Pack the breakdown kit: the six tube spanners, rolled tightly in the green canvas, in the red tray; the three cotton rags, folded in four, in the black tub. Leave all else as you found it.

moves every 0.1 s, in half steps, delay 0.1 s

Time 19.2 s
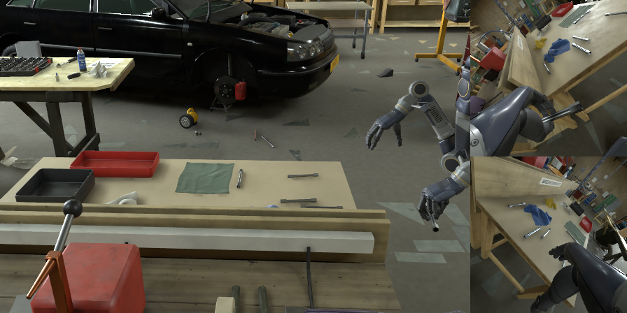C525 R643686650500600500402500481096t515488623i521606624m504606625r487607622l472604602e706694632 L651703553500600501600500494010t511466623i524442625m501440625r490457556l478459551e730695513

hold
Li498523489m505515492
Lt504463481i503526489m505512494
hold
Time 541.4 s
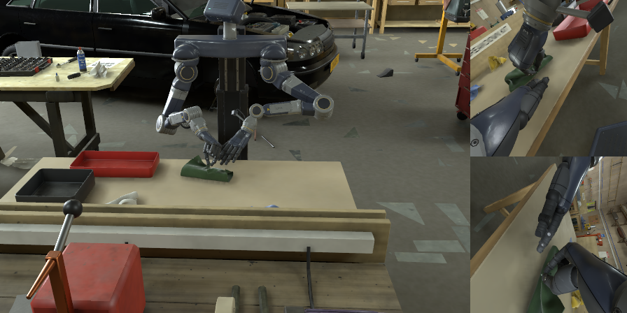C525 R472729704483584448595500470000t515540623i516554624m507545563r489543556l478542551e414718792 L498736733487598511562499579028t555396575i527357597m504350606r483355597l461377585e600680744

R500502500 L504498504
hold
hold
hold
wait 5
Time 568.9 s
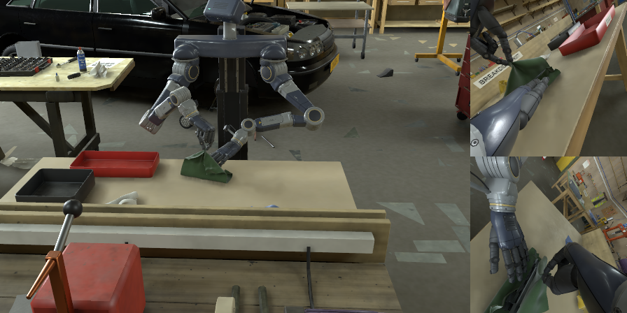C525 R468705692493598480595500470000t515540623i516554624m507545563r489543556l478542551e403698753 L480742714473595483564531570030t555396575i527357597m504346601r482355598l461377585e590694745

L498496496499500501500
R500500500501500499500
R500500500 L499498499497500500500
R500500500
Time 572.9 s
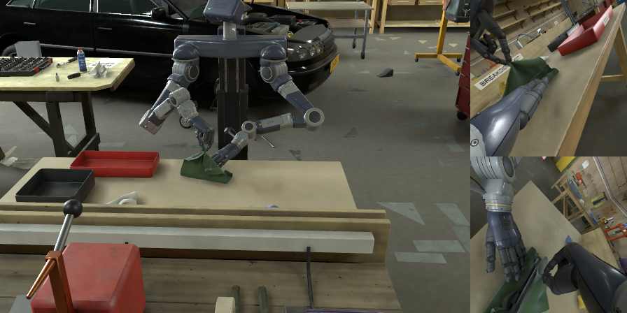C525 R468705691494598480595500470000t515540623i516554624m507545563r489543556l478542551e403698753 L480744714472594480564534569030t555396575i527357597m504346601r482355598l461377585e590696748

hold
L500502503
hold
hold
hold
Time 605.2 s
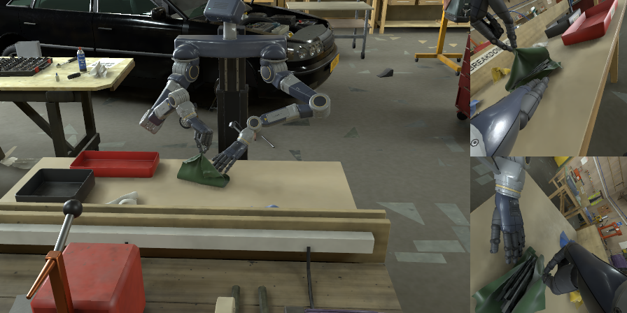C525 R465704683492596475594500467000t515540623i516554624m507545563r489543556l478542551e404697751 L488741713479598499565515574029t555396575i527357597m504347602r483355598l461377585e594677736

R497502494503500500500 L481498512496500502500
R498502496 L481496512497500500500
R498502496 L479496511496500502500
R497502494 L481498509496500502500
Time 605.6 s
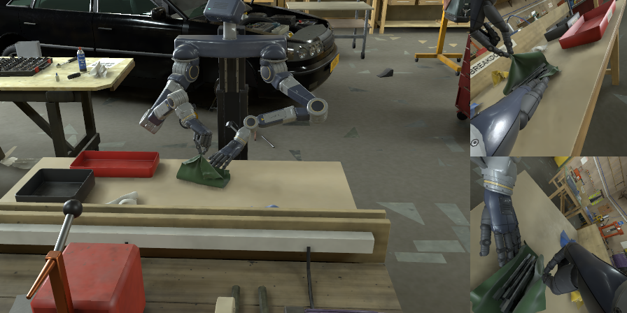C525 R465705682492597476594500467000t515540623i516554624m507545563r489543556l478542551e404696750 L485741714479598496565517574029t555396575i527357597m504347602r483355598l461377585e591682736

R496502496501500499500 L481498512496500502500
R497502497 L482498511496500502500
R497502494 L481498509
R497502492503502500500 L482498502497500500500
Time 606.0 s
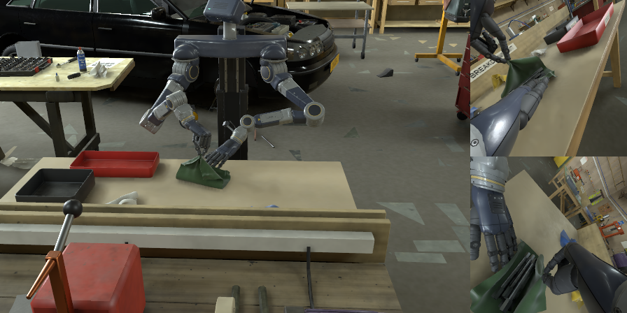C525 R464706680492597477594500467000t515540623i516554624m507545563r489543556l478542551e404696750 L480740716478597494565519573029t555396575i527357597m504347602r483355598l461377585e588686737

R497502492504502498500 L483498495
R497502492504500498500e495490493 L488498486499500501500
R497502492 L492498482
R497502492503500500500 L494498480
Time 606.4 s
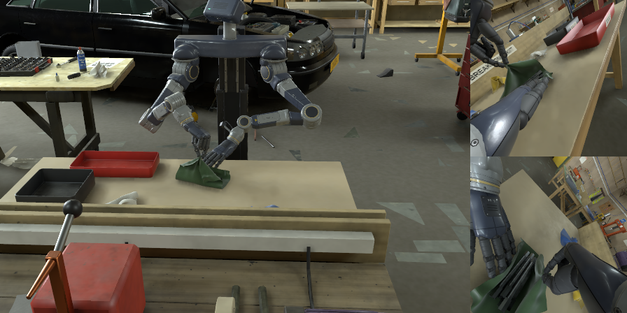C525 R463707678493598480594500467000t515540623i516554624m507545563r489543556l478542551e403694748 L477740713477597493565520573029t555396575i527357597m504347602r483355598l461377585e585687735

R497502492 L494502483
R495502490501500499500 L494506486
R497502492501500499500 L495506487
R497502494501500499500 L497504492
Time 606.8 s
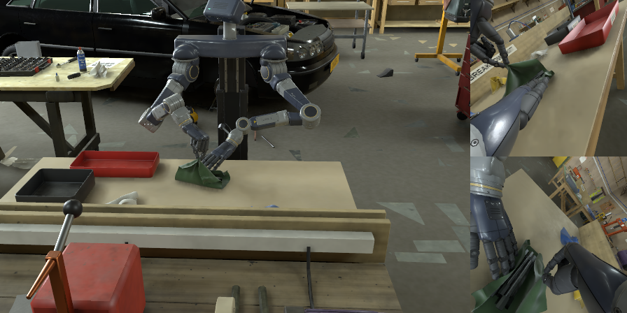C525 R462707676494598482594500467000t515540623i516554624m507545563r489543556l478542551e404694747 L476741710477597493565520573029t555396575i527357597m504347602r483355598l461377585e583686733

hold
R500500500 L500502500
hold
hold
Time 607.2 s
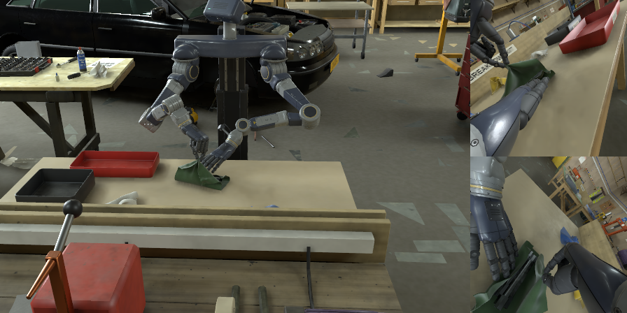C525 R462708675494598482594499467000t515540623i516554624m507545563r489543556l478542551e404694747 L476741709477597493565521573030t555396575i527357597m504346601r483355597l461377585e583687733

Lm500501501r499500500
hold
hold
hold
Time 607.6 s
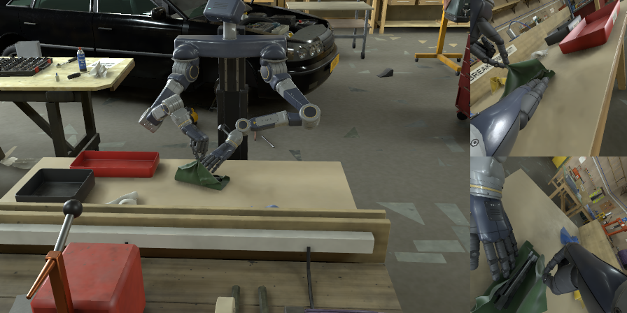C525 R462708675494598482594500467000t515540623i516554624m507545563r489543556l478542551e404694747 L476742709477597493565521573029t555396575i527357597m505346601r482355597l461377585e583687733

Lr500501501
hold
Lm499501502
R500498500501500501500 L500500500
L500500497
R500500500 L498500496
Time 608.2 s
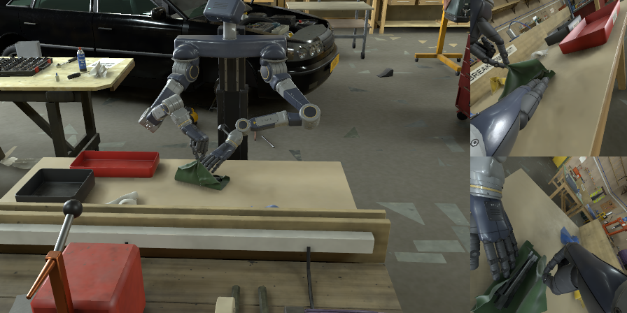C525 R462708675493598483594500467000t515540623i516554624m507545563r489543556l478542551e404693747 L476741709477597493565521573030t555396575i527357597m504346602r482355597l461377585e583687733

R499500499 L498500493
R498500496501500499500 L498500493
R498500496 L498500493
L497500494
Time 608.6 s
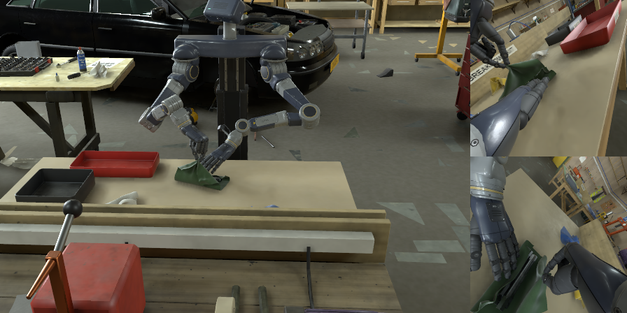C525 R462708674494598483594500467000t515540623i516554624m507545563r489543556l478542551e404693746 L475741707477597493565521573029t555396575i527357597m504347602r482355597l461377585e583686732

R500500500 L495500493
R499500499500498500500 L497500492
R500500497 L498500493
R500500497501500501500 L498500493m500501500
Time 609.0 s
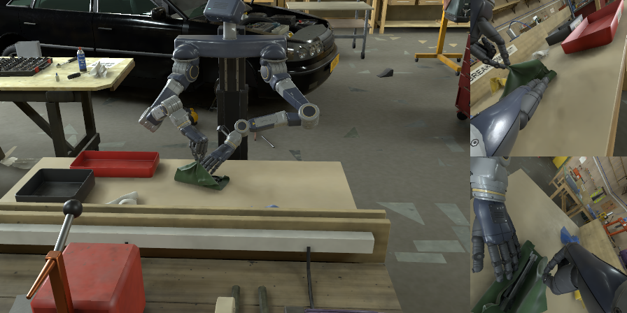C525 R461708673494598483595500467000t515540623i516554624m507545563r489543556l478542551e404692746 L474741705477597493565521573029t555396575i527357597m504347602r482355598l461377585e582685731

R499500499 L497500494r499500500
R499500499 L497500494e492488488
R499500499 L497498494
R500500497 L497498494
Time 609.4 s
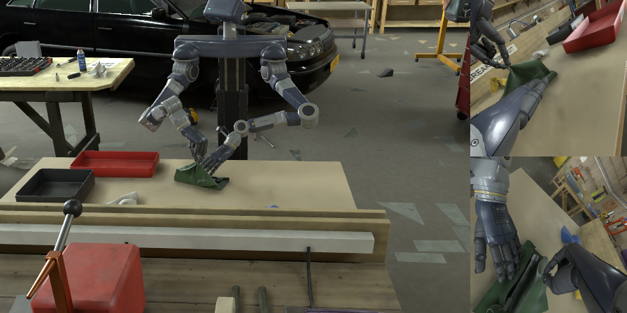C525 R461709673494599484594501467000t515540623i516554624m507545563r489543556l478542551e404692745 L474741703477597493565521573029t555396575i527357597m504348602r482355598l461377585e581684730

R500500497 L497498494m500499500
R499500499 L498498493
R499500499 L498498493
R499500499 L498498493
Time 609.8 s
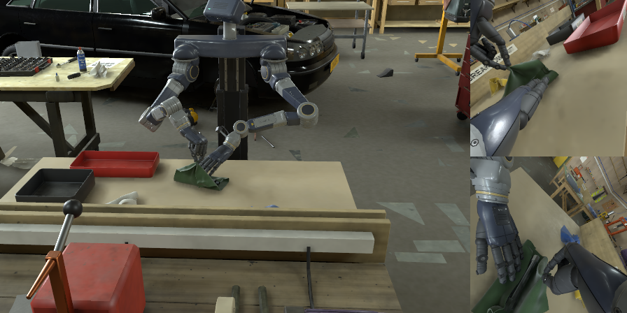C525 R461709672494599484594501467000t515540623i516554624m507545563r489543556l478542551e404692745 L473741702477597493565521573029t555396575i527357597m505346602r482355598l461377585e580683729

R499500499 L497498494r501500500
R499500499 L497500494
R501500499 L497500494m500500499
R501500499 L497498494
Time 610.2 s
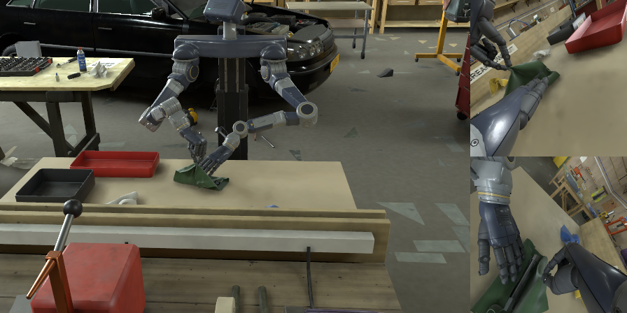C525 R461709671494599484594501467000t515540623i516554624m507545563r489543556l478542551e405692745 L472741700477597493565521573029t555396575i527357597m505347602r483355598l461377585e579683728

R499500499 L498498496m500500499
L500498497499500499500
hold
hold
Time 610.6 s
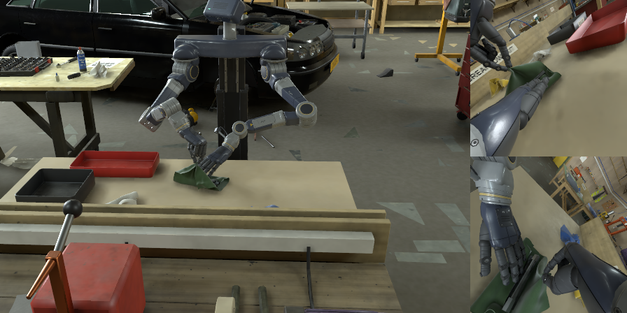C525 R460710670494599484594501467000t515540623i516554624m507545563r489543556l478542551e405692745 L472741699478597493565520573029t555396575i527357597m505347601r483355598l461377585e578682727

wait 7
R503498503
hold
hold
hold
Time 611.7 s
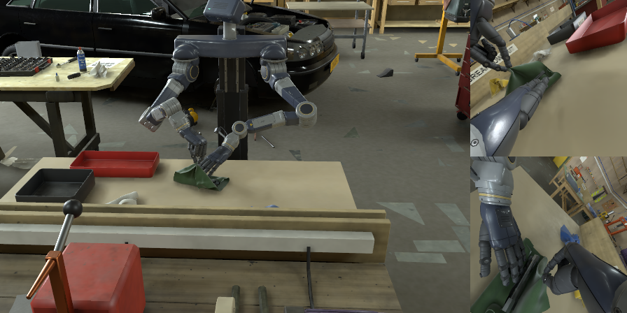C525 R461709671494599484594501467000t515540623i516554624m507545563r489543556l478542551e405692745 L472741699478597493565520573029t555396575i527357597m505347601r483355598l461377585e578682727

L501496501
L506490503
R500498503500500497500 L510488504
R500498506 L514488505501500501500
L517492508
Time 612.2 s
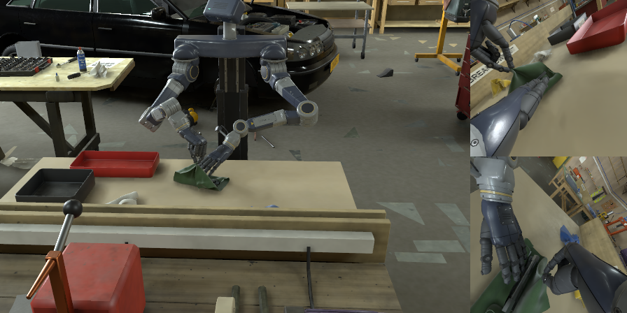C525 R460709671495599484594499467000t515540623i516554624m507545563r489543556l478542551e405692745 L474739700477597493565520573029t555396575i527357597m505347601r483355598l461377585e580681728

R502498504499500501500 L517496511
R503498506 L517500511
L517500511
R502498504 L519500509
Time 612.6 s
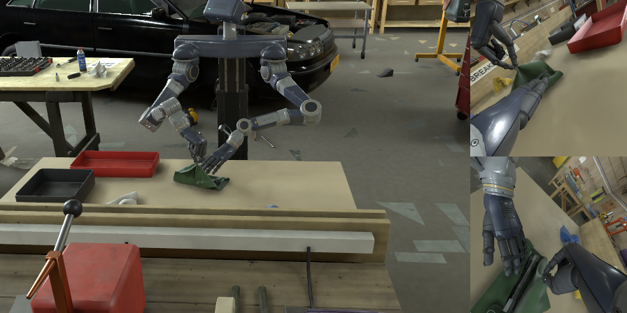C525 R461709671494598483594500467000t515540623i516554624m507545563r489543556l478542551e404692745 L478739701477597493565521573029t555396575i527357597m505347601r483355598l461377585e584681730

R502498504 L519500509
R502498504497500500500 L517500511
R502498504 L516500509
R502498504 L516502509
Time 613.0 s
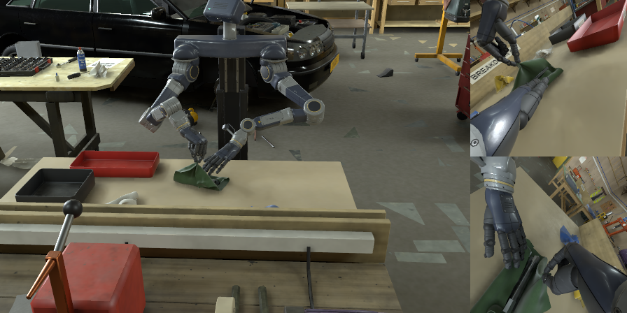C525 R461709672494598482594500467000t515540623i516554624m507545563r489543556l478542551e404693746 L481739703477597493565521573029t555396575i527357597m505347601r483355598l461377585e588681733

R502498504 L516504509e513494507
R502496507 L512508508e509498505
R502496507 L507512504e503504506
L504512504e502506504
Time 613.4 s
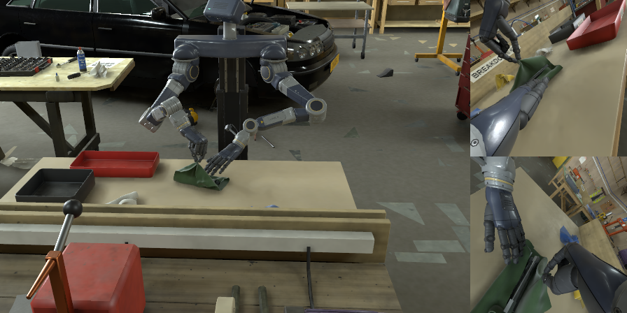C525 R461709672494598482594500467000t515540623i516554624m507545563r489543556l478542551e404693746 L484741704477597493565520573029t555396575i527357597m505347601r483355598l461377585e590681735

R502498504 L502506504
L500502503
Lm500500501
hold
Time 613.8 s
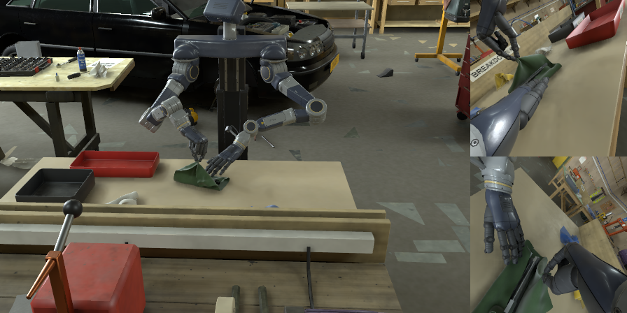C525 R461709673494598482594500467000t515540623i516554624m507545563r489543556l478542551e404693746 L484742704477597493565521573030t555396575i527357597m505346601r483355597l461377585e590682735

Lr499501501
Lm499501502
hold
hold
Lm500502502
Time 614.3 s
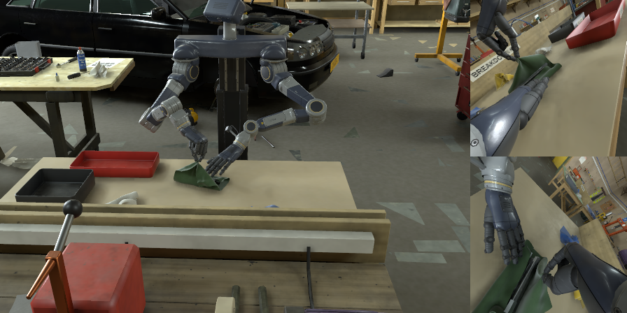C525 R461709673494598482594500467000t515540623i516554624m507545563r489543556l478542551e404693746 L484741704477597493565521573030t555396575i527357597m504346601r482355597l461377585e590682735

hold
L500502500m500502501r500501501
L500502497
L498500496
L498500496m500502502r500501502
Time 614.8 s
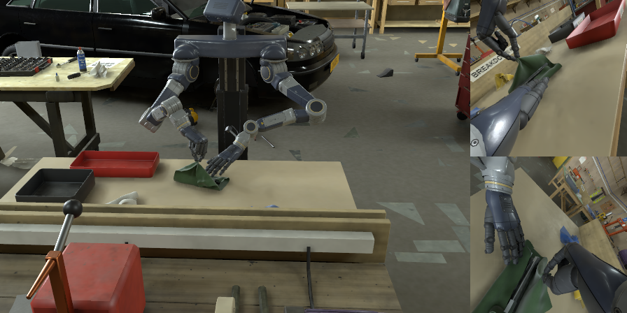C525 R461709673494598482594500467000t515540623i516554624m507545563r489543556l478542551e404693746 L484742704477597493565521573029t555396575i527357597m504347601r482355597l461377585e590682735

L497502494
L497502494
L498502493
L498502493m499501502
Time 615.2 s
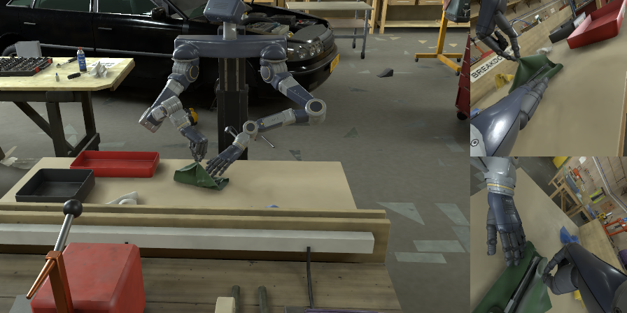C525 R461709673494598482594500467000t515540623i516554624m507545563r489543556l478542551e404693746 L483742702477597493565521573029t555396575i527357597m505347602r482355597l461377585e589681734

L498502493500500497500
L498502493
L498500493
L497498494r499501501
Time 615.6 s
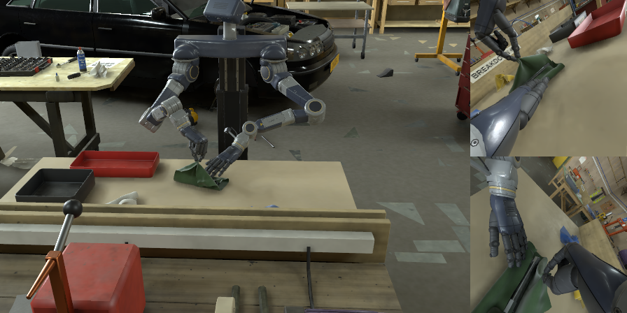C525 R461709673494598482594500467000t515540623i516554624m507545563r489543556l478542551e404693746 L483742700477597492565521573029t555396575i527357597m505347602r483355598l461377585e588681733

L497498494r499501500
L497498494r500500499
L497498494
L497498494m500499500
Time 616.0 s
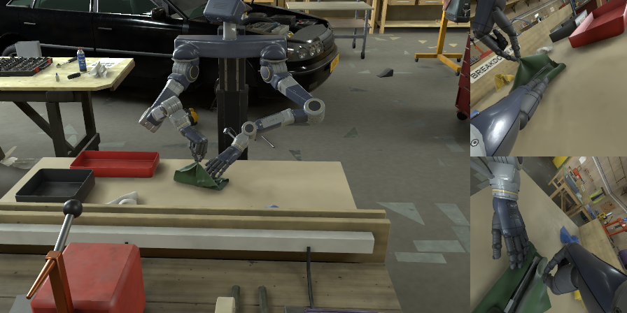C525 R461709673494598482594500467000t515540623i516554624m507545563r489543556l478542551e404693746 L482742699478597492565521573029t555396575i527357597m504348603r482356598l461377585e587680731

L497498497m500499499
L499498499
hold
hold
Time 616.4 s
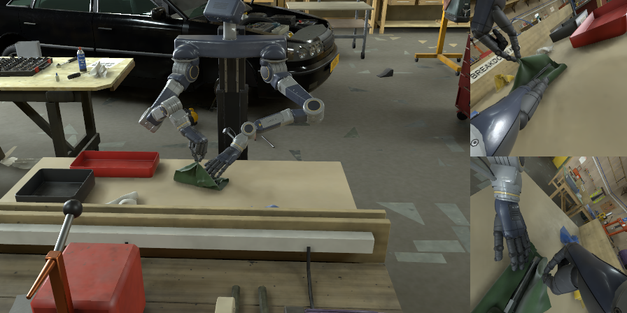C525 R461709673494598482594500467000t515540623i516554624m507545563r489543556l478542551e404693746 L482741698478597493565521573029t555396575i527357597m504347602r482356598l461377585e587679731

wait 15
L497498503
L492496503
L486494506500500503500
L483494506
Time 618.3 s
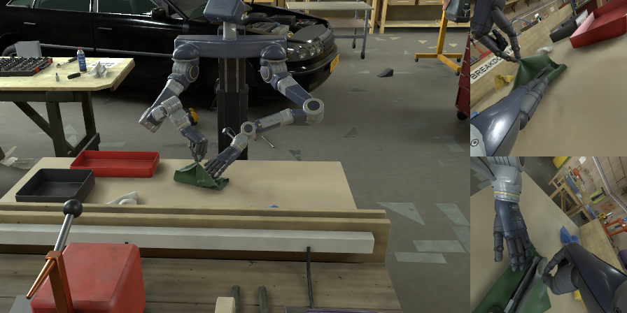C525 R461709673494598482594500467000t515540623i516554624m507545563r489543556l478542551e404693746 L480741698478597493565521573029t555396575i527357597m504347602r482356598l461377585e586680731

L483498506
L485504508
L491508510e489506498
L493508513
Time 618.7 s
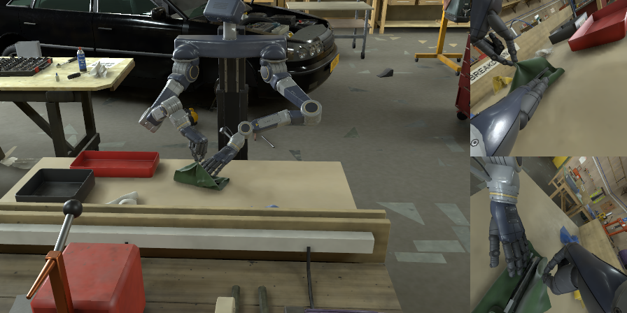C525 R461709673494598482594500467000t515540623i516554624m507545563r489543556l478542551e404693746 L477742699477597493565521573029t555396575i527357597m504347602r482356598l461377585e583682730

L499504518
L505502521
L508500518
L506500520
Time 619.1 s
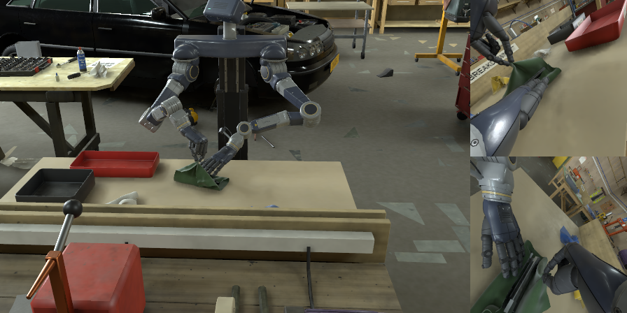C525 R461709673494598482594500467000t515540623i516554624m507545563r489543556l478542551e404693746 L477742703476597492565522573030t555396575i527356597m504346601r482355597l461377585e584684732

L508502521m501501501
L508504521
L508504521
L508506521r500501502
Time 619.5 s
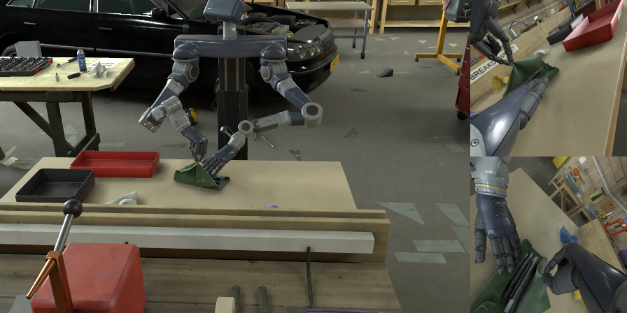C525 R461709673494598482594500467000t515540623i516554624m507545563r489543556l478542551e404693746 L478742706476597492565522573030t555396575i527356596m504345600r482354596l461377585e586686735

L508508521m501503503
L508508521r500503504
L508508518m500504505r500504505
L508508521m500505506
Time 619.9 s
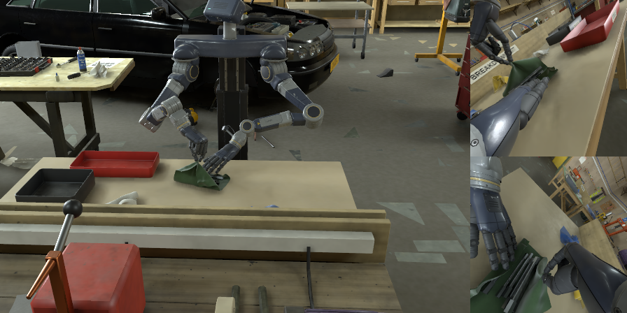C525 R461709673494598482594500467000t515540623i516554624m507545563r489543556l478542551e404693746 L480743710476597491565523573030t555396575i527356596m505344599r483353594l461377585e588688739

L508510521r500505506
L509510519m499506506
L508506518m499502502e504494498
L508502521m499498498r500502502
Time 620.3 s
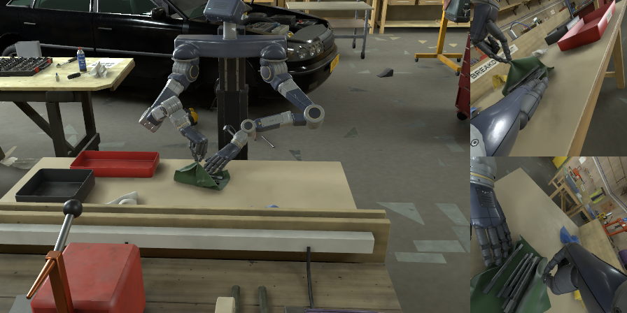C525 R461709673494598482594500467000t515540623i516554624m507545563r489543556l478542551e404693746 L482744714476597492565522573028t555396575i527356596m505350605r482355597l461377585e590689741

L508502521
L506500520m500498498r500500499
L508498521r500498498
L508498521
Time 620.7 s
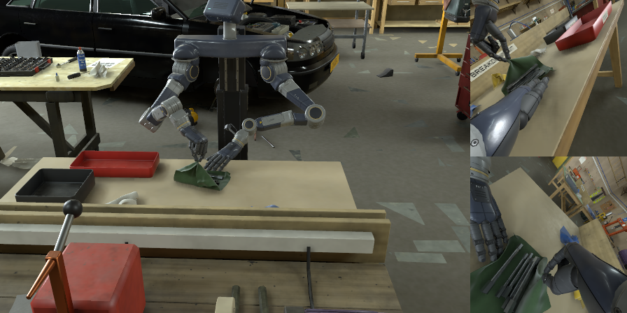C525 R461709673494598482594500467000t515540623i516554624m507545563r489543556l478542551e404693746 L483744718476597492565521573029t555396575i527356596m504347602r482357599l461377585e591690743

L506498520
L508500518
L506498520
L508498521
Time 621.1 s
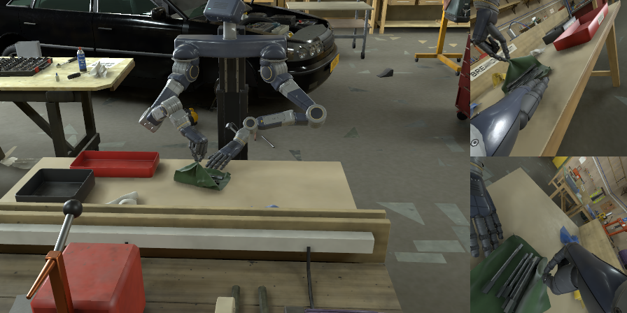C525 R461709673494598482594500467000t515540623i516554624m507545563r489543556l478542551e404693746 L485744722477597492565521573029t555396575i527356596m504347602r482355598l461377585e593691746

L509496519
L509492517
L508488515
L509488514
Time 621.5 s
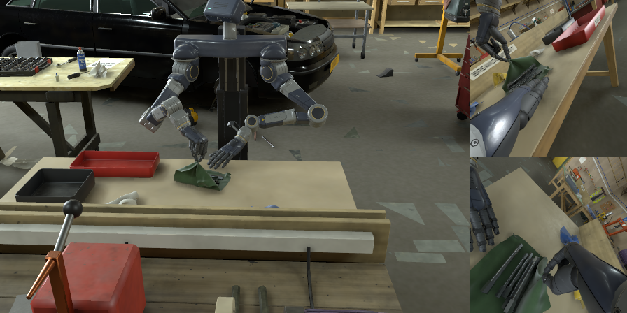C525 R461709673494598482594500467000t515540623i516554624m507545563r489543556l478542551e404693746 L487743726476597493565521573029t555396575i527356596m504347602r482355598l461377585e595691748

L508488512
L509490511
L506490508
L503494506
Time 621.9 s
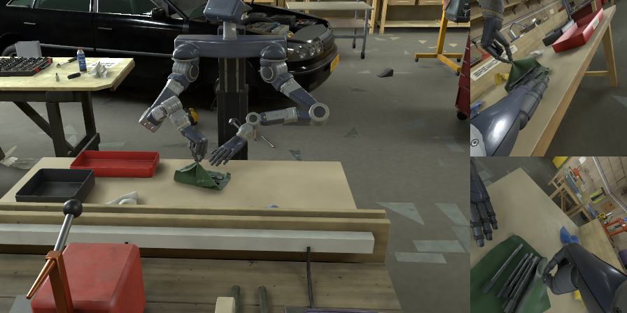C525 R461709673494598482594500467000t515540623i516554624m507545563r489543556l478542551e404693746 L488741728476597493565521573029t555396575i527356596m504347602r482355598l461377585e596690749

L502496504
hold
hold
hold
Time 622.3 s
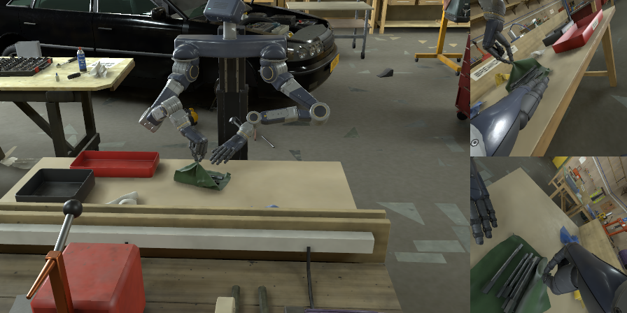C525 R461709673494598482594500467000t515540623i516554624m507545563r489543556l478542551e404693746 L489740729477597493565521573029t555396575i527356596m504347602r482355598l461377585e597689749

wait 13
Le501516520
Le502538548
L500500503e498546564
Le494544565
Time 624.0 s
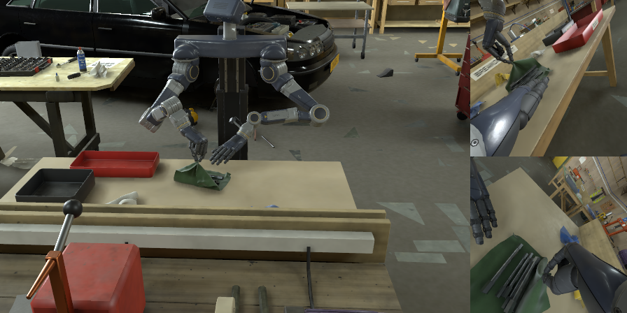C525 R461709673494598482594500467000t515540623i516554624m507545563r489543556l478542551e404693746 L489740729477597493565521573029t555396575i527356596m504347602r482355598l461377585e597696758

Le488542566
Le484540564
L500498500e481534556
L498492490500506497500e485516516
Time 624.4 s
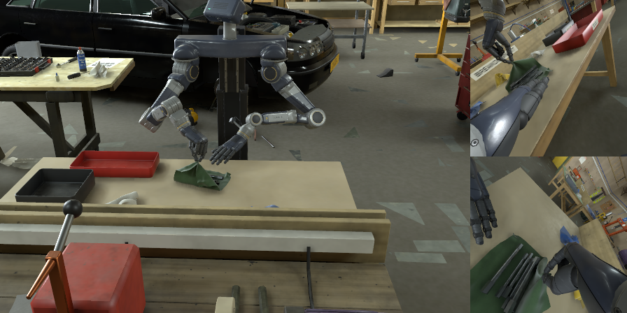C525 R461709673494598482594500467000t515540623i516554624m507545563r489543556l478542551e404693746 L488740728477597493565521573029t555396575i527356596m504347602r482355598l461377585e594704771

L496484478501512496500e490498472
L493478469501518493500
L491474462501522493500
L490470458500524494500
